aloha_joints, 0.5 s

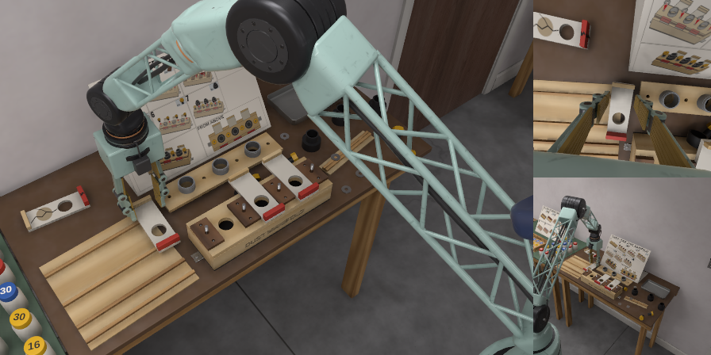R joints -20 51 85 0 45 23, 871 300 58, 0 0 -100, -5 -100 0, 62. Torso joints 153. Camera 69 573 1117, 50 -40 -77, -61 -79 1
[-0.344, 0.883, 1.478, -0.002, 0.782, 0.397, 0.35, 0.153]

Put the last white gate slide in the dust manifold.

[-0.344, 0.902, 1.485, -0.002, 0.753, 0.398, 0.35, 0.153]
